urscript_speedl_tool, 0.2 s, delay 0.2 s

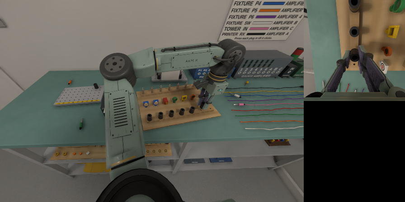R 252 386 371, 0 100 0, -21 0 98, 19. Base. Camera 452, 0 70 71, 100 0 0

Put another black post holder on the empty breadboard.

speedl(in_tool([0.178, 0.082, -0.104, 0.00, 0.00, 0.00]), a=5)
rq_move(254)
set_base([0.000, 0.000, 0.00])
